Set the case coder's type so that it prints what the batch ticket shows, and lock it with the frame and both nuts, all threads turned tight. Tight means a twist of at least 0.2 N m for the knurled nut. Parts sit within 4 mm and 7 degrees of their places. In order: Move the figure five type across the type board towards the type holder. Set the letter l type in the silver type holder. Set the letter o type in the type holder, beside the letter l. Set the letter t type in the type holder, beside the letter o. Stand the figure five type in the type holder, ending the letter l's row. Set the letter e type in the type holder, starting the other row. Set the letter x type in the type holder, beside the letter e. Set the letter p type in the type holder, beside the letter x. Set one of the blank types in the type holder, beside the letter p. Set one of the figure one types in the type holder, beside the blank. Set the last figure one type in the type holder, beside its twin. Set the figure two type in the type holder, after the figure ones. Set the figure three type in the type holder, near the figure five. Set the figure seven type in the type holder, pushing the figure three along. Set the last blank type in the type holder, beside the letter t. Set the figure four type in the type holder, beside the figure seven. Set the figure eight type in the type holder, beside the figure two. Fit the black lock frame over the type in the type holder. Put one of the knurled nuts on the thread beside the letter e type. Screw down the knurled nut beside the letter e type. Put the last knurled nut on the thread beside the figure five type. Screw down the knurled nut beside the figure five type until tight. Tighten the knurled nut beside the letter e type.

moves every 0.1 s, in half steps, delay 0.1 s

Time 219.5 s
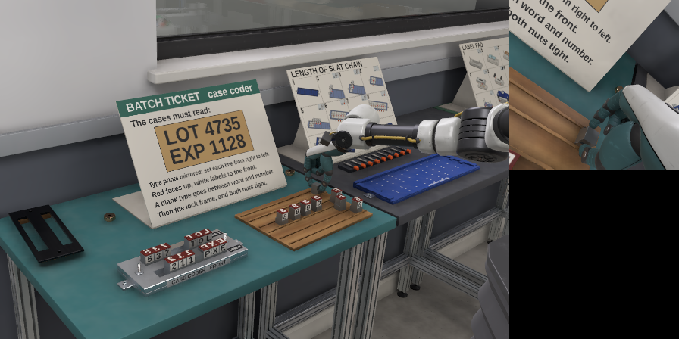C523 R546648597500600500432500574013t515527624i515567626m507543574r490540566l479540559e615583519

Ri500494500
Ri500496500
Rt500506498i501492497
Rt501514496i503485495m500500497r500500497l500500498
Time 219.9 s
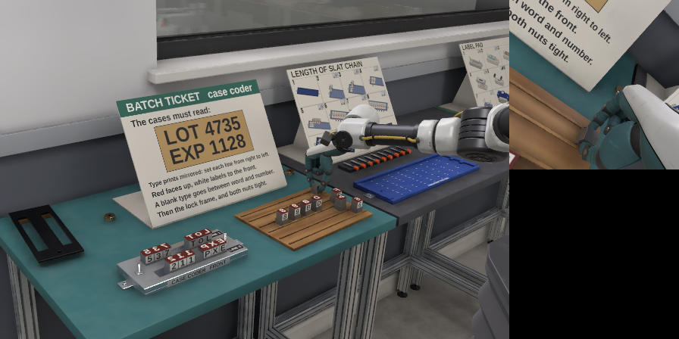C523 R546647597500600500432500574008t515530624i515561626m507543574r490540566l479540559e616583519

R502492494t501519493i503481492
R502470494m500500497r500500497l501500497
R499446493t501519494i503481493m500500497r500500497
R487428479m500500497r500500497l501501498
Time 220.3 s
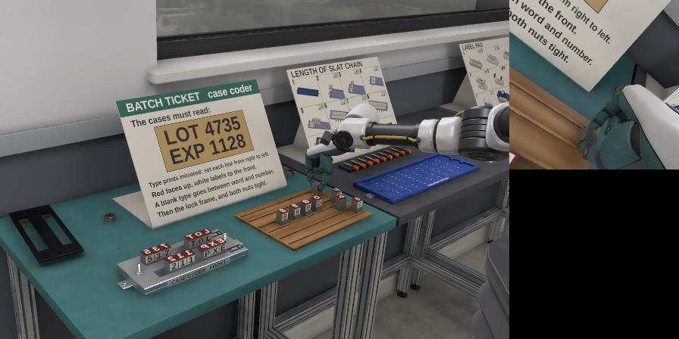C523 R546645597500600500432500574006t515531623i516560625m507544571r490540562l479540557e618580520

R470426462502500501500t502519494m500500497r500500497l500500498
R448442437
R430466419503502503500m500500497r500501497l500500498
R420486406
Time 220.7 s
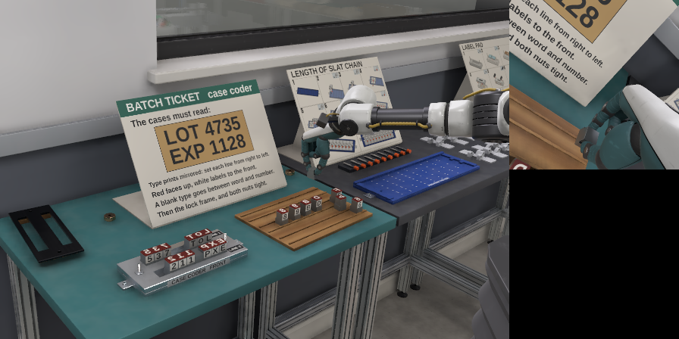C523 R539633589499600501432499574006t515532624i516560625m507544567r491540559l479540554e622576522

R418494405503502503500m500500497l500501498
R416496406
R417496407503502503500m500501498r499501499
R417494407503500503500
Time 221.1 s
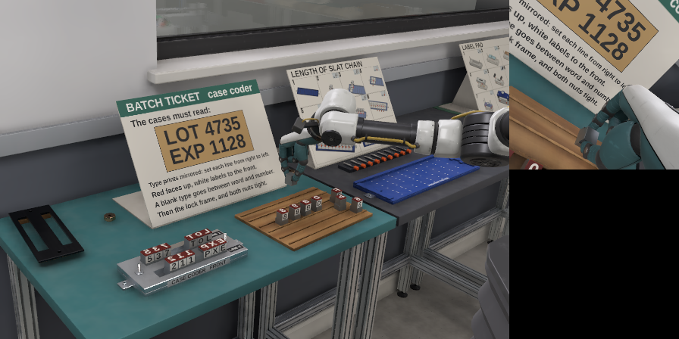C523 R523632571497600503434496575006t515532624i516560625m507544564r491541557l479541552e612590513

R419496408503500503500r499501499l500501499
R419496408503500503500
R419498408503502503500
R419496408504502502500t503518494r500502499
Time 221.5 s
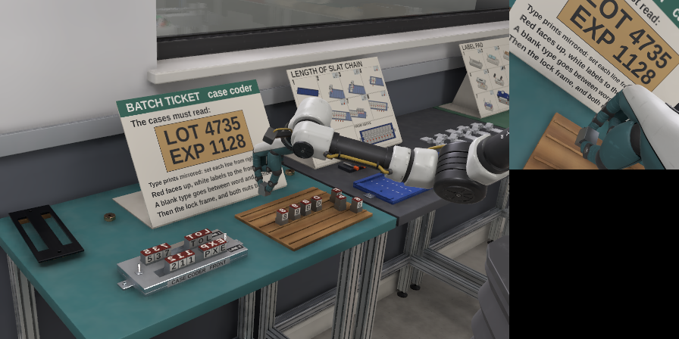C523 R507632553495600505434493575006t515532624i516560625m507545563r490542556l478542551e597601499

R419496408504502502500
R419496408505502504500
R421496409
R421496409503500503500
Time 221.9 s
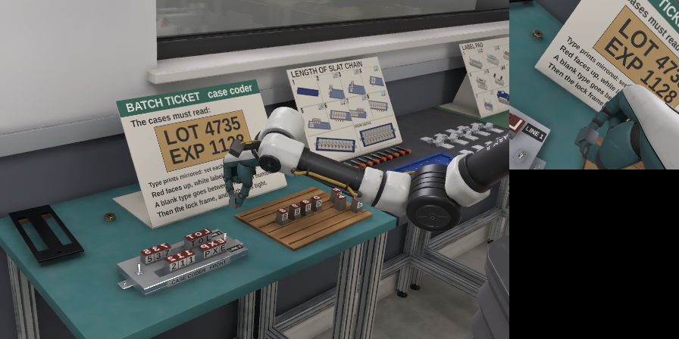C523 R491632536493600507435490576006t516531624i516560625m507545563r490543556l478542551e581604482

R422496411503500503500
R424502412505502504500
R428508418
R442522430
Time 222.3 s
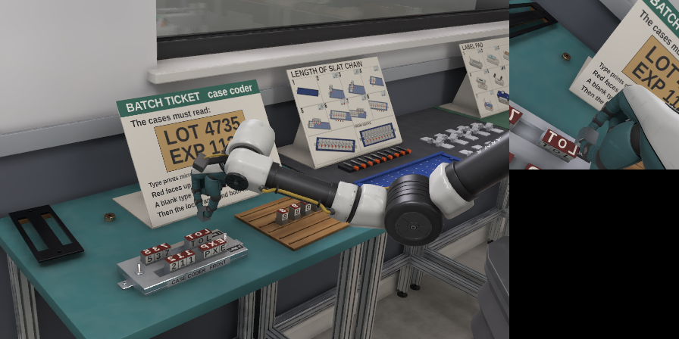C523 R475633519492599509436487576006t516531624i516560625m507545563r490543556l478542551e568601467

R459536453502500501500
R480544474
R496542490
R503524497
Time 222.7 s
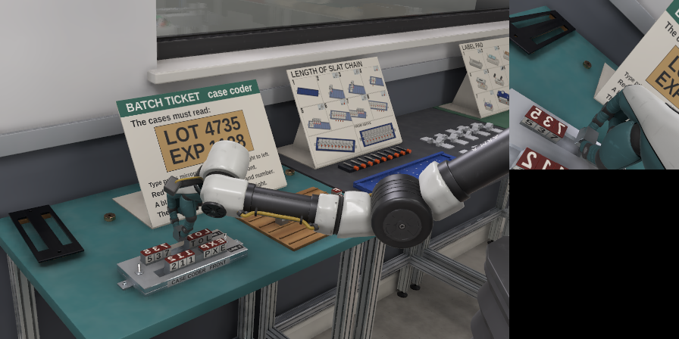C523 R467640511492599510436487576006t516531624i516560625m507545563r490543556l478542551e564598462

hold
R501496498
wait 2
R503498499
R504502502501498503500
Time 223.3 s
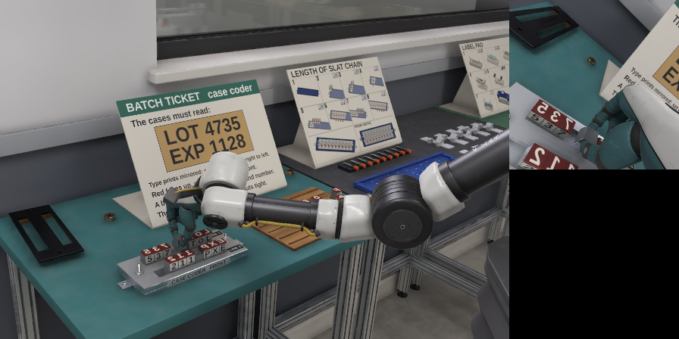C523 R467643511491599510436486576006t516531624i516560625m507545563r490543556l478542551e564599462

R507506503
R507506503
R506506500498498499500
R505504498497498497500
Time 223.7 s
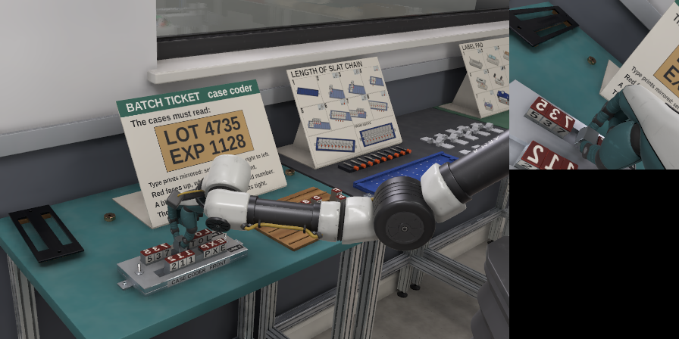C523 R468645512490599510436486575006t516531624i516560625m507545563r490543556l478542551e565600463

R503502499492498492500
R499500502488500488500
R500502504486500488500
R500504504489500491500
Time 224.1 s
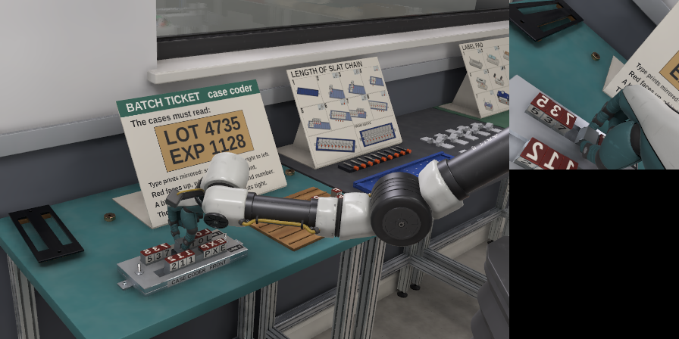C523 R468646512496600504435494575006t516532624i516560625m507545563r490543556l478542551e562595464

R503504503493500495500
R506502502
R506500502
R504498500500500500500
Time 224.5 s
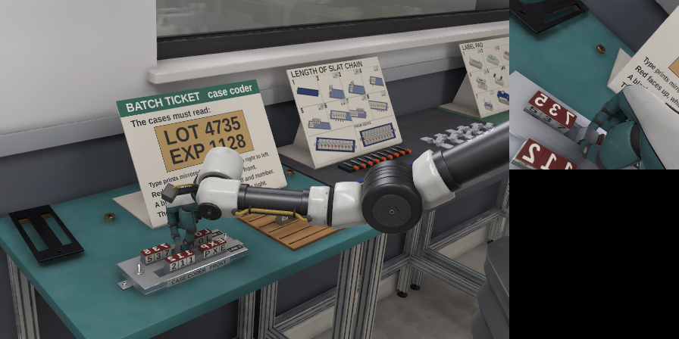C523 R469648513499600500434499575006t516531624i516560625m507545563r490543556l478542551e561594465

hold
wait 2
Rt500514496i502486495
Rt500505499i501495499
Rt500499500i500501500
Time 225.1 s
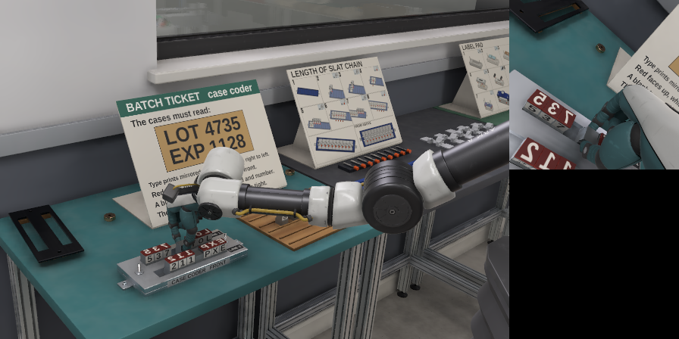C523 R469648513499600500434499575007t516531624i516560625m507545563r490543556l478542551e561594465

Rt500497500i499503500
Rt500496500i499504500
hold
Rt500499500i499503500
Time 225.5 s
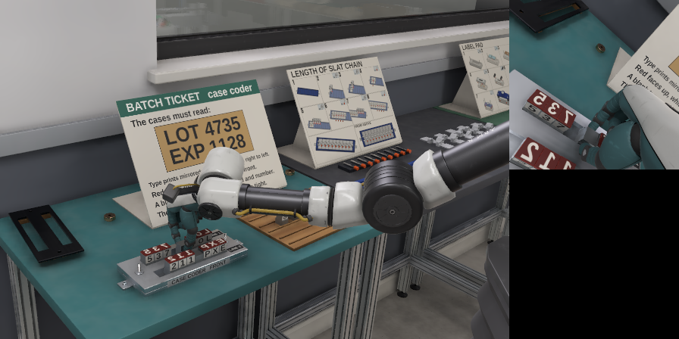C523 R469648513499600500434499575012t516527624i515562625m507545563r490543556l478542551e561594465

Rt500501500i499503500
Ri500503500
R503496499
R503492499
R503472499
R506448500500496500500i500502500m500499502r500499502l500499501
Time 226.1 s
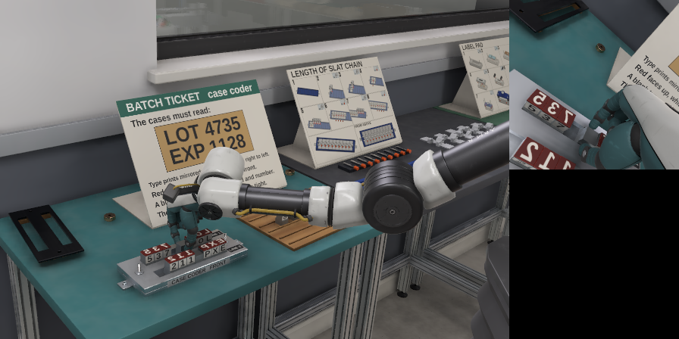C523 R469647513499600500434499575013t516528624i515566625m507545563r490543556l478542551e561594466

R528440516500482500500i500501500m500499506r500498504l501498503
R555450534500466500500r500497505l501498505
R577468549501452498500t499499500m499500506r500499506l500500504
R584480554500446500500m499500505l500500503
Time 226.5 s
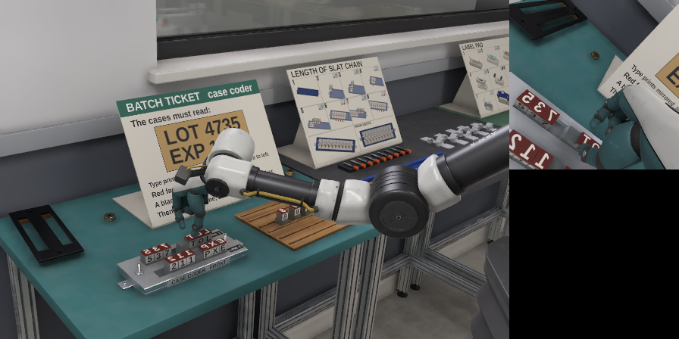C523 R475638518499600500424499565013t516528624i515567625m507544569r490541560l479540555e571601474

R585488557498442499500m500500504r500501503
R584492554498442499500r500500502l500500502
R585492555500442500500m500500502r500500502
R591492557500442500500
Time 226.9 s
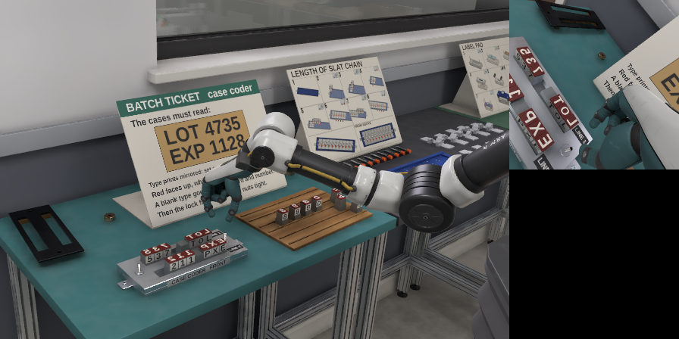C523 R491636529500600500405500532014t515527624i515567625m507543573r490541564l478540558e589602493

R598490562498442499500r500499501l501500501
R602490566498444499500
R605492570498448499500l501499501
R605490570500454500500
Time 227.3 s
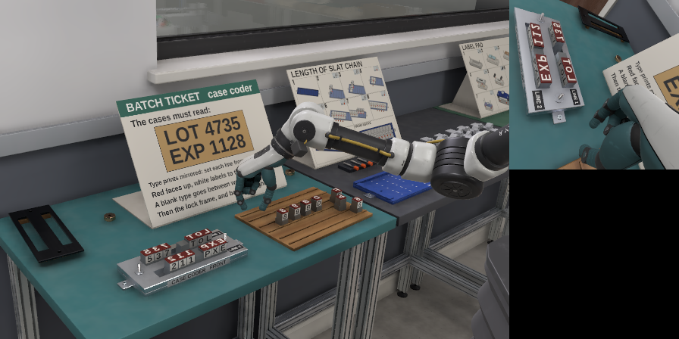C523 R510636541500600500400500495014t515527624i515567625m506543574r490540566l479540559e608590513

R607490571500458500500
R605490570498464499500
R605490570498468499500
R604490572499472502500
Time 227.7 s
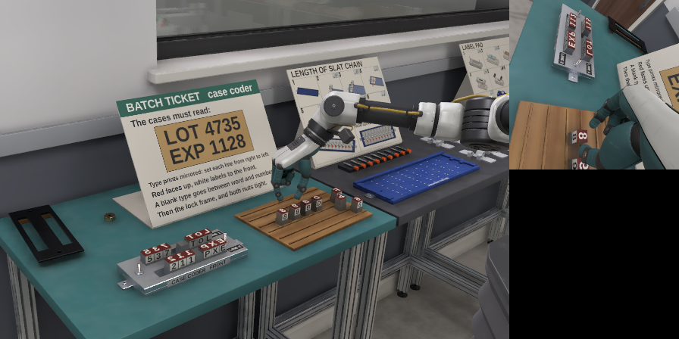C523 R530635554501600500405501468014t515527624i515567625m506543574r490540566l479539559e620572524

R604490572499476502500
R600492567500478500500
R591498557501480498500
R580506548501482498500
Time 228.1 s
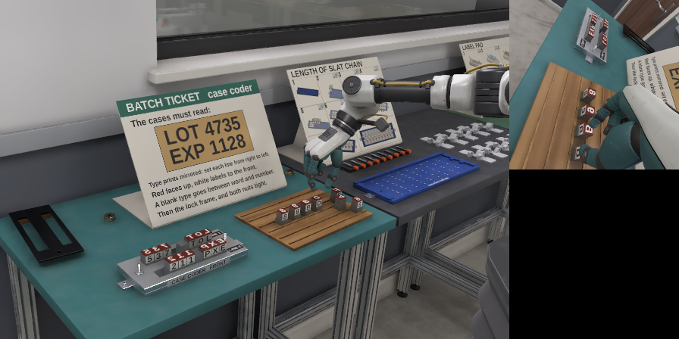C523 R549634568500600500412500452014t515527624i515567625m506543574r490540566l479539559e622563527

R557518530501488498500
R535528515500492500500
R514522502
hold
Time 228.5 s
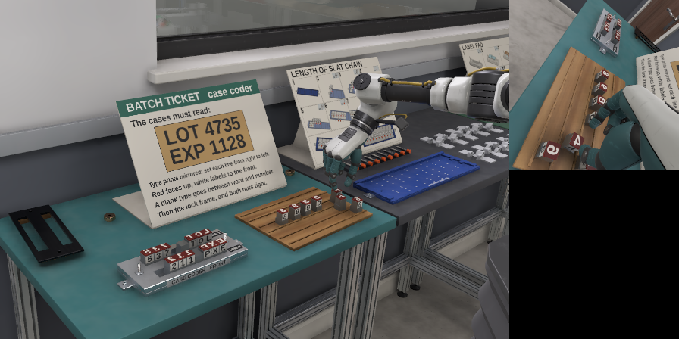C523 R559638575499600500416499446014t515527624i515567625m506543574r490540566l479539559e618568526

R502496494501500498500
hold
hold
R501498492
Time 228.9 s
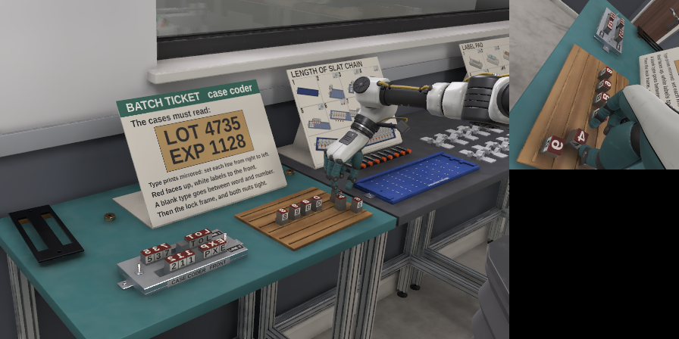C523 R559639575500600500416500445014t515527624i515567625m506543574r490540566l479539559e618568526

R501504487500502500500
R501508487
R501510492
R500514494
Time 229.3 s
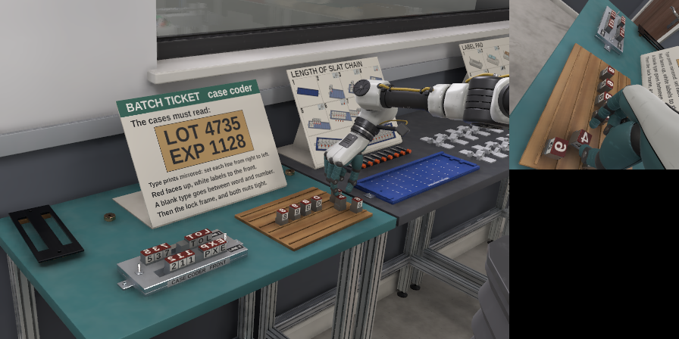C523 R559641574500600500416500446014t515527624i515567625m506543574r490540566l479539559e618569525

R502518494
R502516494
R500512494
R500504494
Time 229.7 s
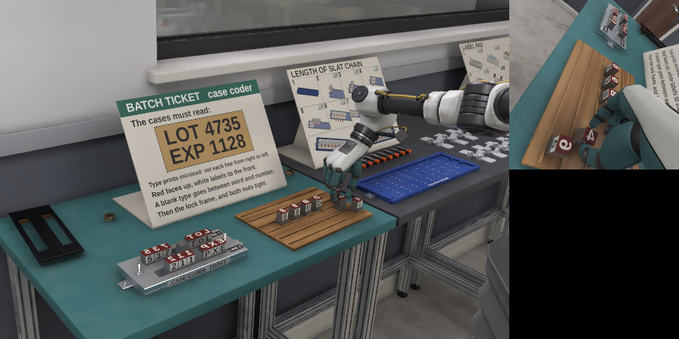C523 R559645574500600500416500446014t515527624i515567625m506543574r490540566l479539559e615572524

R503502493
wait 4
R500494494
R501494492
hold
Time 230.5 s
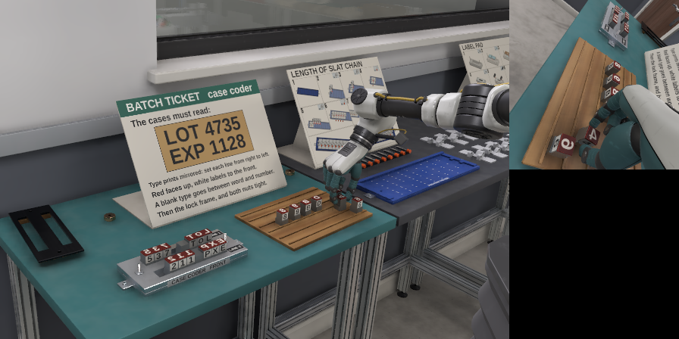C523 R559646574500600500416500446014t515527624i515567625m506543574r490540566l479539559e615572524

hold
hold
Rt500504500i500495500
hold
Rt500504500i500495500
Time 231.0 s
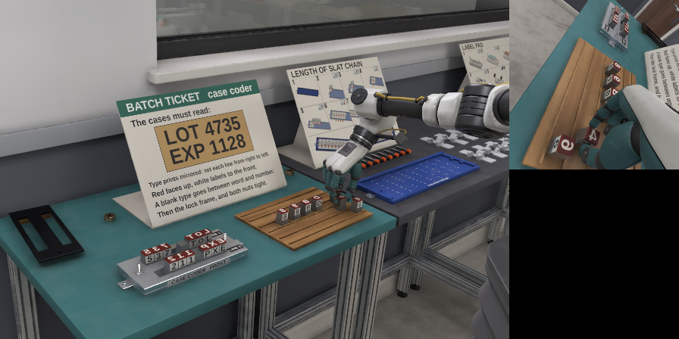C523 R559646574500600500416500446011t515529624i515565626m506543574r490540566l479539559e615572524

Rt500503500i501495500
Rt500499500i500498500
Rt500506498i501492497m500500499l500500499
Rt501514496i502486495m500500497r500500497l500500497
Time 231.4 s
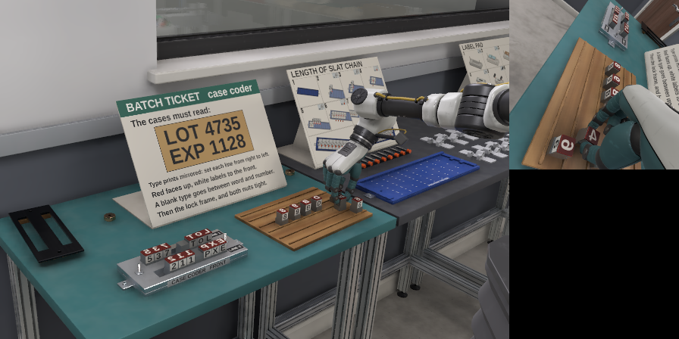C523 R559646574500600500416500446008t515530624i516562626m506543574r490540566l479539559e615572524

Rt502520493i503482493
R500490494m500500497r500500497l501500497
R502470494i503482493m500500497r500500497l501501498
R499446493m500500497l501501498
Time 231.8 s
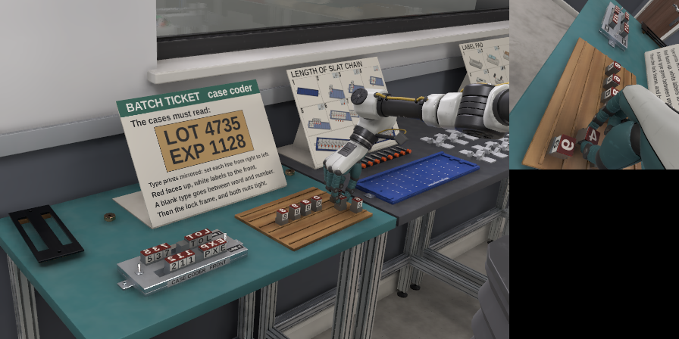C523 R559645574500600500416500446005t515532624i516560625m506543571r490540562l479539556e616571524

R485428489500506500500m500500497r500500497l500500498
R461424479499514502500
R431442469499526502500m500500497r500501497l500500498
R406466461498534504500
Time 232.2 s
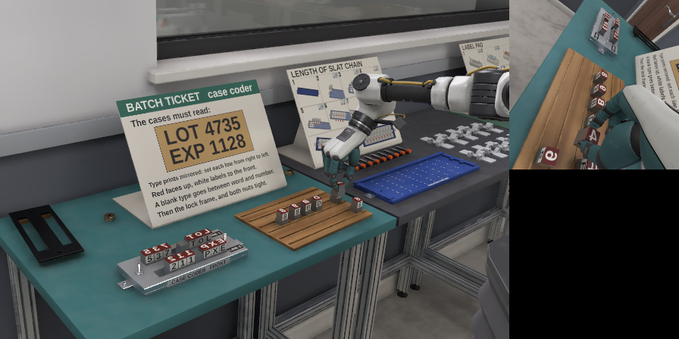C523 R554633572500600500413500451005t515532624i516560625m506544568r490540559l479540554e622561528

R391486459498540504500m500500497l500501498
R387494459498540504500m500500497r500501499
R386496457500540504500
R388496456500540504500
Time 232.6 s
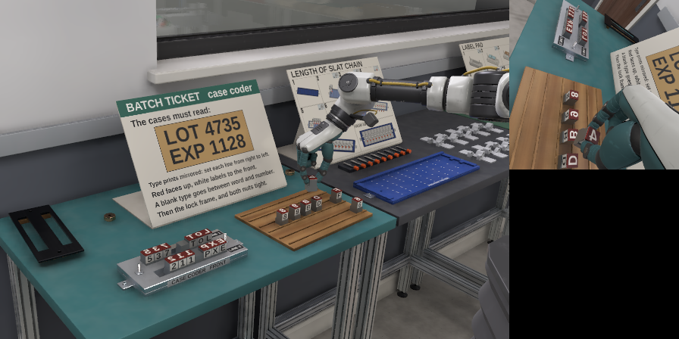C523 R534631565498600498403498475005t515532624i516560625m507544564r490541557l478541552e618571524

R390494452500542504500m500501499r499501499l500501499
R390496446502542505500
R394496438502542505500
R398496432502544505500
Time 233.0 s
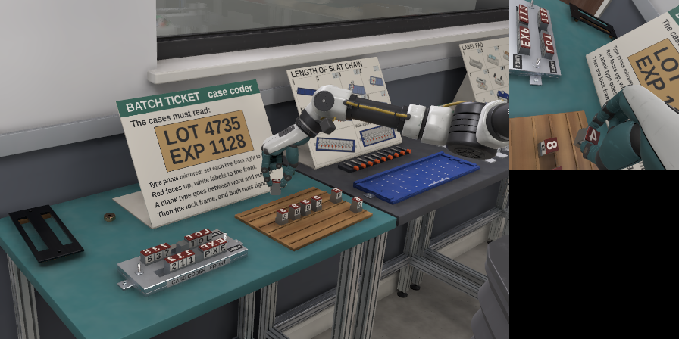C523 R512631556495600499400495502006t515532624i516560625m507545563r490542556l478542551e605587514

R403496427502544505500
R407496422503544503500
R412496416503542503500
R418496410503542503500
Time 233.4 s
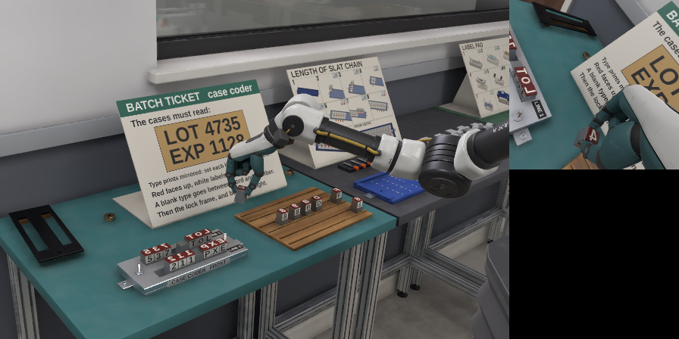C523 R493630543492600501405492531006t515532624i516560625m507545563r490542556l478542551e589598497

R423496405503542503500
R428496403503542503500
R430498404504542502500
R434500408504540502500
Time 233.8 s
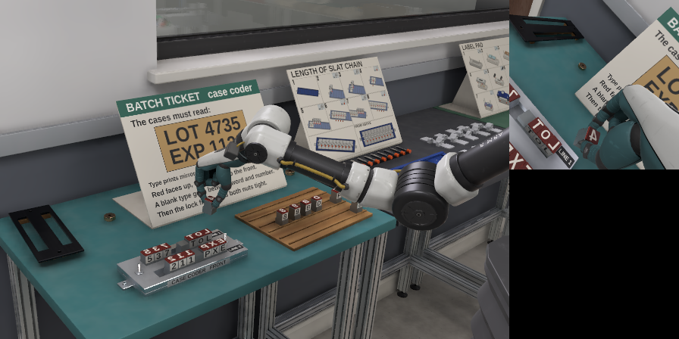C523 R478630525490599505418489556006t515532624i516560625m507545563r490542556l478542551e573602476

R441504417504534502500
R453510431504528502500
R467520449504520502500
R481524468502512501500
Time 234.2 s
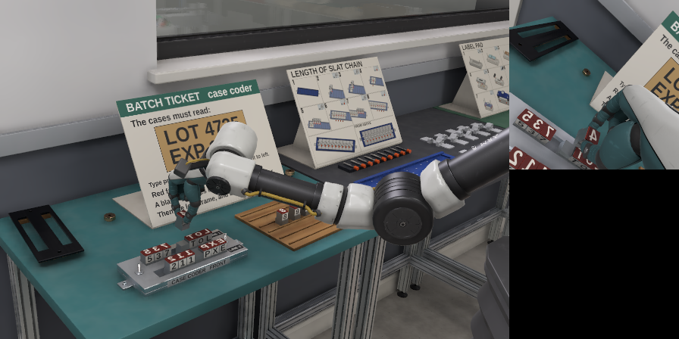C523 R467632510491599509433487573006t515532624i516560625m507545563r490542556l478542551e563597462

R492518484
hold
hold
hold
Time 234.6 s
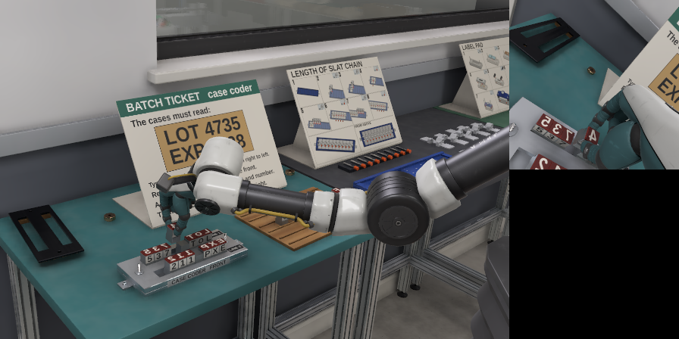C523 R465636508491599510435487575006t515532624i516560625m507545563r490542556l478542551e562596461

hold
hold
R502498501
hold
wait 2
